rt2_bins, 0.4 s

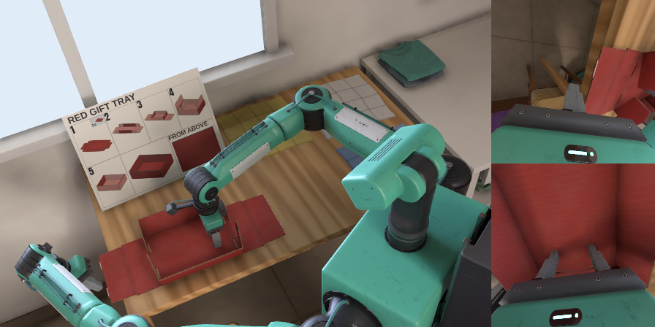R 571 49 775, 0 0 -100, 86 -51 0, 60. L 738 346 749, -24 -43 -87, -43 -75 50, 0. Base. Camera -170 663 2040, 47 -50 -72, -79 -61 -9

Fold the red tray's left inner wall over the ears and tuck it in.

0 128 128 128 128 128 128 115 121 115 136 127 130 130 255 128 128 128
